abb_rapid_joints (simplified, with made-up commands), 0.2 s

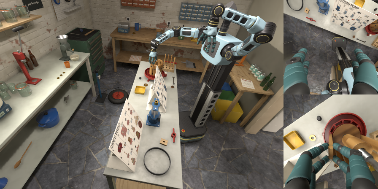R joints 84 43 -100 73 -91 75 -12, 561 -282 236, 1 0 -100, -74 -67 0, 7, tips 18 -12 131, 19 12 131, -19 11 131, -19 -10 130. L joints -4 140 35 97 -35 102 -58, 368 259 645, 0 0 -100, 0 -100 0, 112, tips 19 66 131, 19 -66 131, -19 -66 131, -19 66 131. Torso joints 923. Base. Camera 1007 1108 1022, -18 -73 -66, -98 20 6
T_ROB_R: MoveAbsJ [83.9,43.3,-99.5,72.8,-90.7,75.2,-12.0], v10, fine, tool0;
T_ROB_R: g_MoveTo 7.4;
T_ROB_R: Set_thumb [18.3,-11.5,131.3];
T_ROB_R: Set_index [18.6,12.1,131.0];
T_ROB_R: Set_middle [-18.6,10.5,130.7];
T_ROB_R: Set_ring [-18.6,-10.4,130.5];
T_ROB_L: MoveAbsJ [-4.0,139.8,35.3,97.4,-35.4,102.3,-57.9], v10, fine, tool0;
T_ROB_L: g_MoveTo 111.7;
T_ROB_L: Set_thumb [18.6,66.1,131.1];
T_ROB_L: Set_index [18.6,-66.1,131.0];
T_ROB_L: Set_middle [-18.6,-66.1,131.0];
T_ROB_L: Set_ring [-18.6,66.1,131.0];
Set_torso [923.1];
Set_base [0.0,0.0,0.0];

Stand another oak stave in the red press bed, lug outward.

T_ROB_R: MoveAbsJ [83.2,42.8,-99.7,72.0,-90.9,74.4,-12.2], v30, fine, tool0;
T_ROB_R: g_MoveTo 0.0;
T_ROB_R: Set_thumb [18.2,-5.1,128.6];
T_ROB_R: Set_index [19.6,1.6,126.5];
T_ROB_R: Set_middle [-17.6,3.7,128.1];
T_ROB_R: Set_ring [-17.6,-2.6,127.5];
T_ROB_L: MoveAbsJ [-4.0,139.9,35.3,97.3,-35.4,102.3,-57.9], v10, fine, tool0;
T_ROB_L: Set_ring [-18.6,66.2,131.0];
Set_base [-0.2,-0.1,0.0];
